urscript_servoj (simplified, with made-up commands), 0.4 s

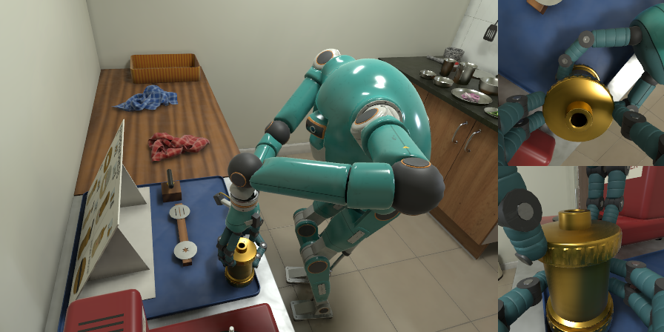R joints 73 -15 -55 49 101 -14 21, 415 426 57, 13 98 -16, 99 -13 1, 57, tips 0 -40 145, 12 34 146, -12 34 146. L joints 70 104 -55 112 -79 78 -105, 413 431 113, -2 0 -100, -69 -73 1, 68, tips 0 41 145, 12 -44 146, -12 -44 147. Torso joints 420. Camera 463 943 737, -8 -80 -59, -100 5 7
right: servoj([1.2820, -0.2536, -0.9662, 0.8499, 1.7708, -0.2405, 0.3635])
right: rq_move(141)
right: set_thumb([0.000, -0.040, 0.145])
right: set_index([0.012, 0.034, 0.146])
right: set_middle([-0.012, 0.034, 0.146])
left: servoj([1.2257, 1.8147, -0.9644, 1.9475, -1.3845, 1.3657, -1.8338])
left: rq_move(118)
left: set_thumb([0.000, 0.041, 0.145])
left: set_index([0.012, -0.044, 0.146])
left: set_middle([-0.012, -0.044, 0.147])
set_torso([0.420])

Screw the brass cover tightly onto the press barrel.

right: servoj([1.2811, -0.2539, -0.9636, 0.8493, 1.7720, -0.2425, 0.3590])
right: rq_move(171)
right: set_thumb([0.000, -0.013, 0.139])
right: set_index([0.012, 0.011, 0.139])
right: set_middle([-0.012, 0.013, 0.141])
left: servoj([1.2118, 1.8183, -0.9530, 1.9447, -1.3832, 1.3655, -2.1127])
left: rq_move(148)
left: set_thumb([0.000, 0.012, 0.138])
left: set_index([0.012, -0.022, 0.143])
left: set_middle([-0.012, -0.022, 0.144])
